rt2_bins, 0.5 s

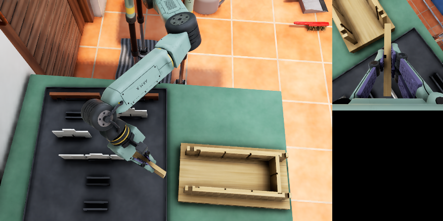R 900 29 155, 29 50 -81, 86 -50 -1, 11. Base. Camera 1089 78 1048, -38 -1 -93, -7 100 2

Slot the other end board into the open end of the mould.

0 152 175 138 126 129 55 254 128 128 128
